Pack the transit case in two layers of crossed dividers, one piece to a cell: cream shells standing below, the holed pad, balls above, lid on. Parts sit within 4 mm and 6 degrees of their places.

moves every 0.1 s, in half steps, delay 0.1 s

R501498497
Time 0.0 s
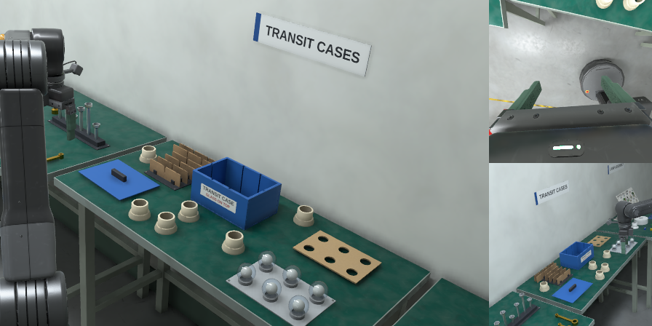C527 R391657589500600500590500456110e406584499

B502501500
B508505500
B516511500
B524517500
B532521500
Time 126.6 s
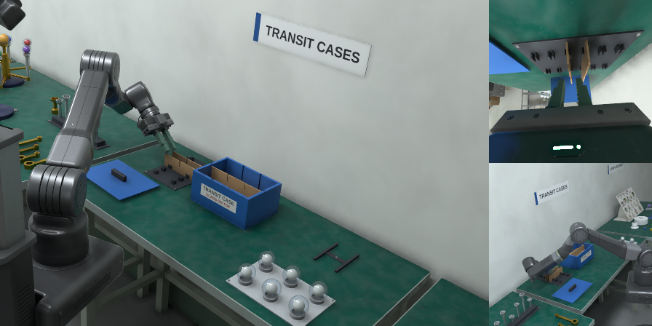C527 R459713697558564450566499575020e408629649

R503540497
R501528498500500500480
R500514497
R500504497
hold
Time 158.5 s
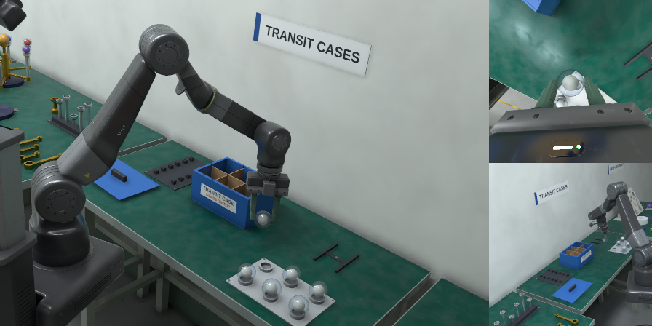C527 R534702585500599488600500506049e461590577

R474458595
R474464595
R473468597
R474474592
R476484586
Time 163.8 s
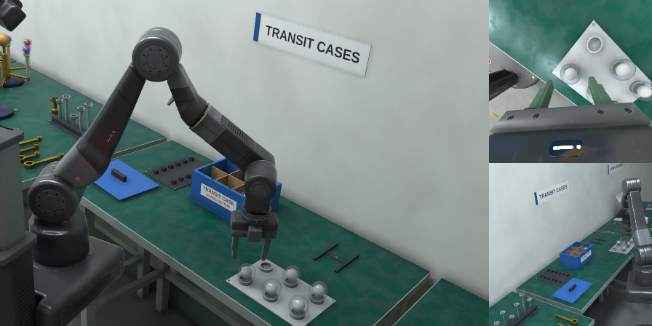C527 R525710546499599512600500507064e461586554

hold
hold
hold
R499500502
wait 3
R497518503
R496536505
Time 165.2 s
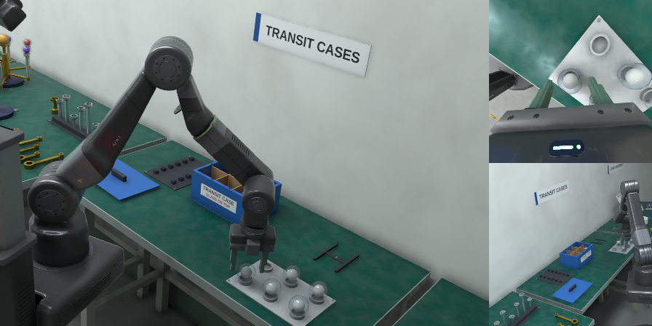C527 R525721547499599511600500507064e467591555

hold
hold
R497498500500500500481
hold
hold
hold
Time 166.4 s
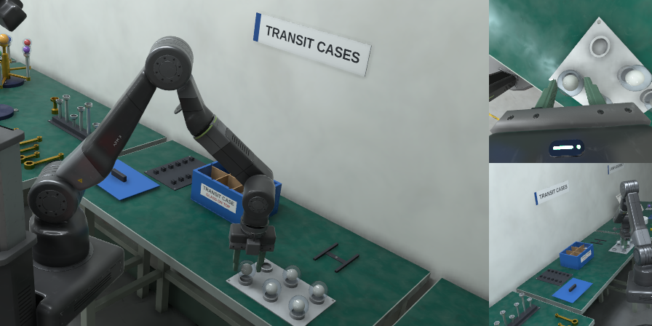C527 R525719549499599511600500506049e467591555

R487444580
R485450598
R484454603
R484458603
R484460603
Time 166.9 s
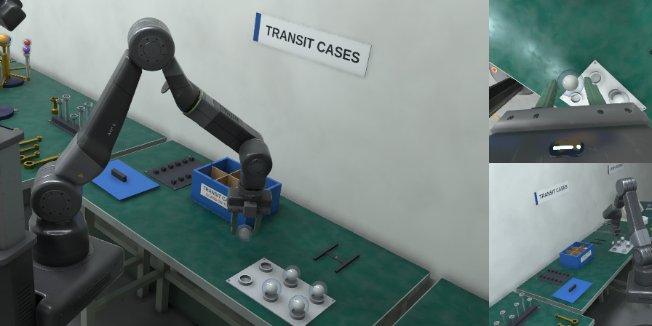C527 R522705571499599511600500507049e455584564

R482464604
R483466607
R483468607
R484468605
R482470604
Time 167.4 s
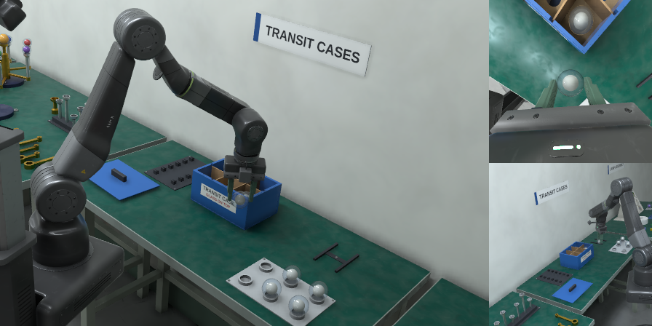C527 R518696600499599511600500507049e447582574

R481472606
R483474607
R483476607
R483480607
R481482609
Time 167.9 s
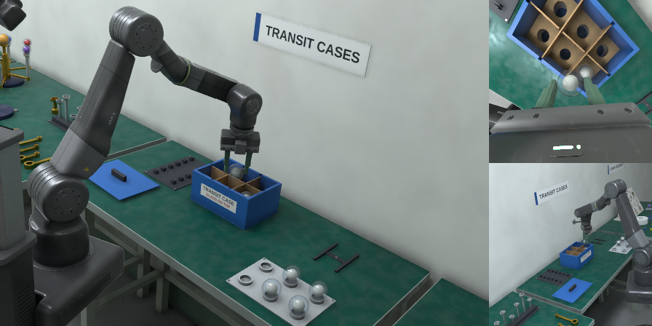C527 R513690628499599511600500506049e444583584

R481488609
R481492606
R483504597
R486516584
R490524556
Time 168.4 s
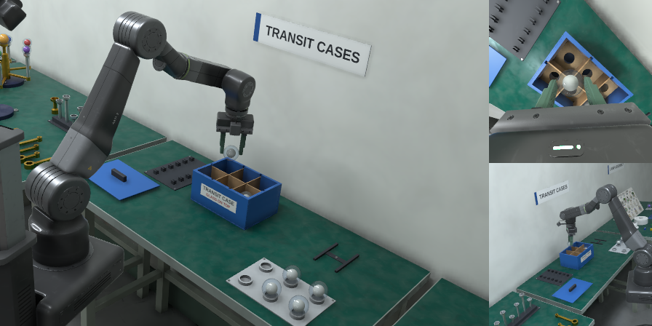C527 R509689656499599511600500506049e444588598

R493526528
R497516507
hold
hold
hold
hold
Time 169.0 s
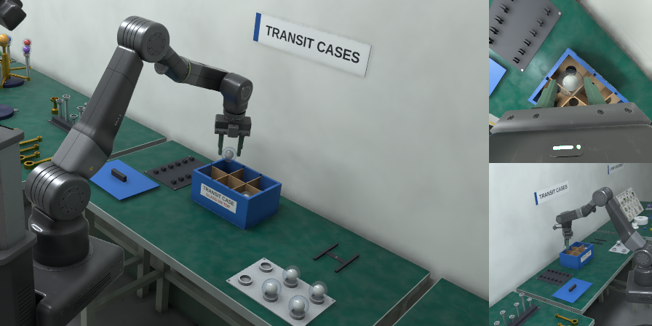C527 R508694662499599511600500507049e445592604

hold
R498496496
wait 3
R498520499
R498542499
R498550499
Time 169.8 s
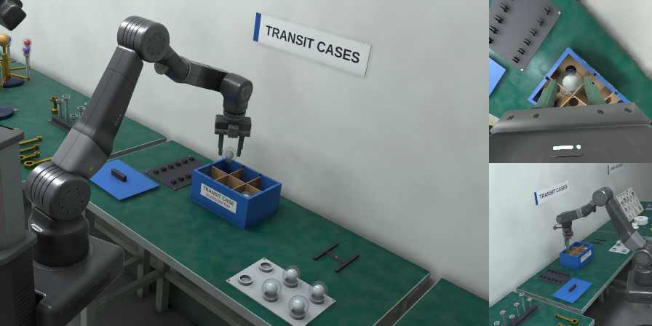C527 R508695662499599511600500507049e446592604

R497544497
R497538497
R498534499
R498526499
R498522499
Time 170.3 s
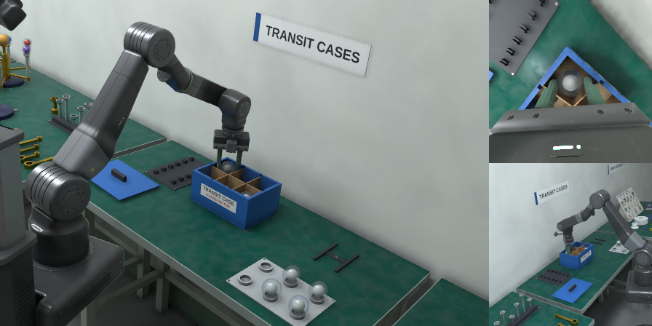C527 R508708662499599511600500507049e449597608

R497516500
R497512500
R497506500
hold
hold
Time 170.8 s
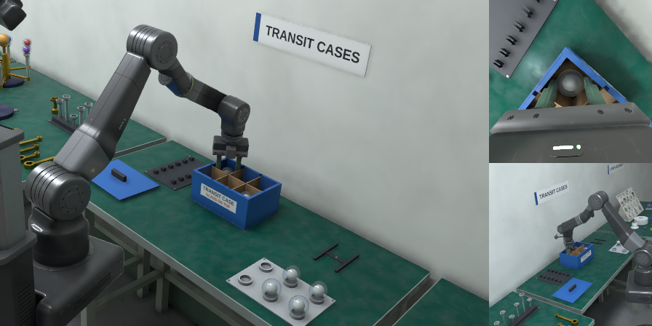C527 R508712662499599511600500507049e450598609

R498498499
R498498499500500500510
R498498499500500500503
R498496499
R498480499
R498460499
R497444497
R499438492500502500500
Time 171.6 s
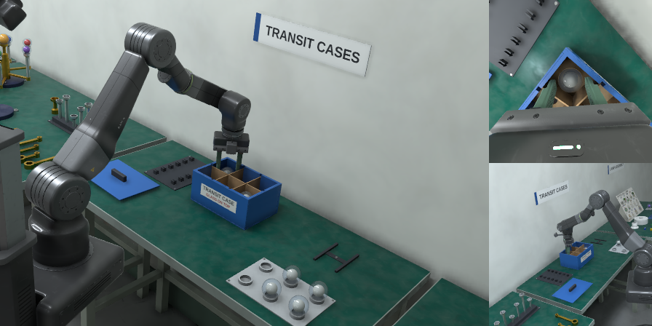C527 R508707662499599511600500507052e449597608

R515446463499516502500
R530462429496530502500
R540480403495538503500
R542492395495540503512
R543500393495540503500
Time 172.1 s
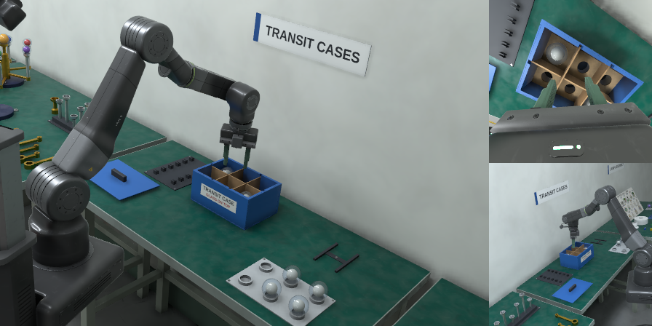C527 R515697646499600509599502484052e448591599

R541504392495542503500
R541504392495542503500
R540504394495540506500
R542506395495540506500
R542508395495542503500
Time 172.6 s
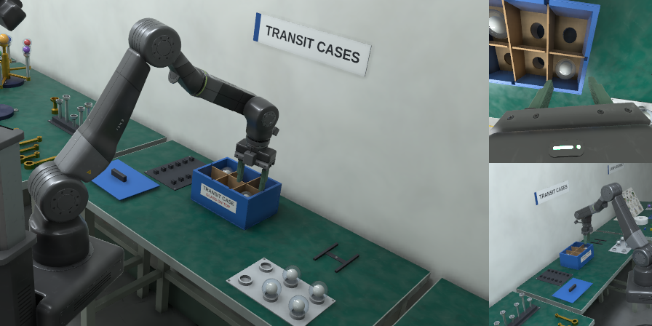C527 R527698618497600505586505448064e454589588

R542510395493540502500
R540510394495540503500
R542510395495540503500
R542512395493542505500
R540514393493542505500
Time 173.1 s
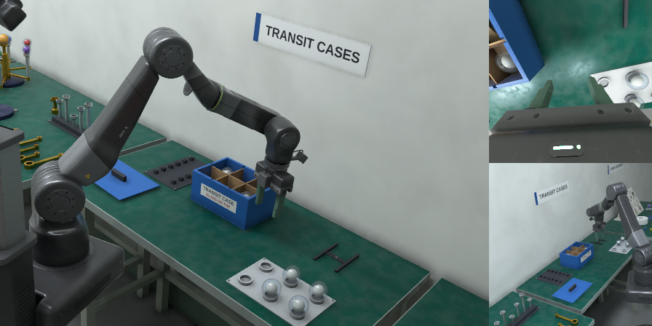C527 R539701590495600502560505420064e464592577

R542514395495540503500
R541514396495540503500
R539516398495540503500
R537518401495538503500
R535518410495536503500
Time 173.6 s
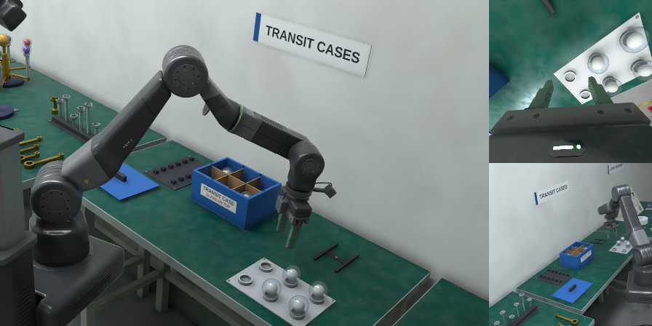C527 R550706562491600500526503403064e475598566

R526518433496528502500
R517516457497518500500
R506508479497510500500
R501502493
R498500499
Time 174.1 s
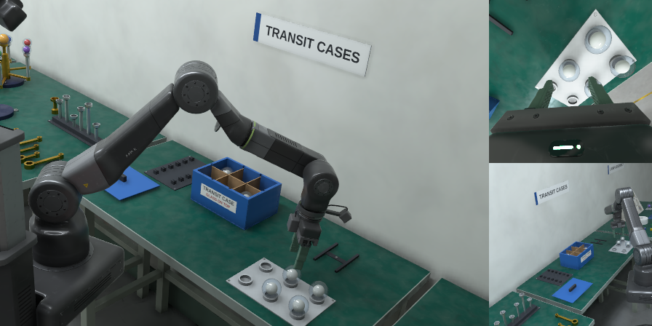C527 R555710548489599499506500400064e482604559

hold
hold
hold
R497498503
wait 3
R497518500
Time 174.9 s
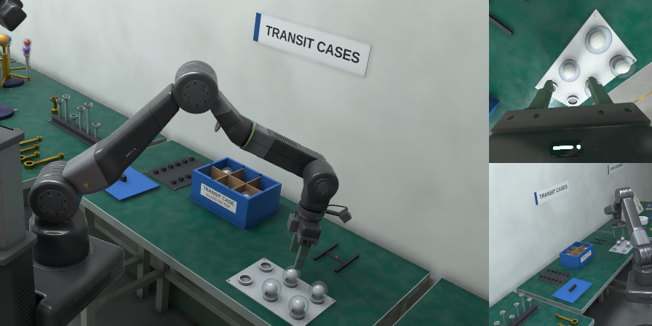C527 R555710549489599499506500400064e482604559

R496536502
R497546503
R497542503
R499534502
R497524500
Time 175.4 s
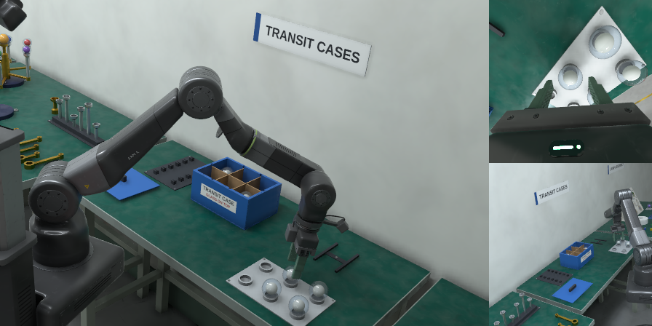C527 R555719549489599499507500400064e486608560

R498514499
hold
hold
R497496500500500500481
hold
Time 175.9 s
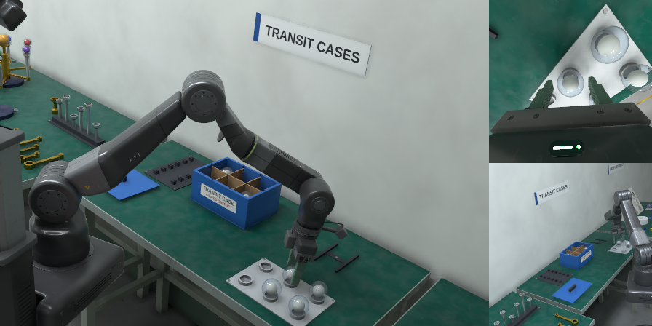C527 R555722549489599499507500400064e487610560

hold
hold
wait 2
R497494500500500500494
R496472505
R490448512
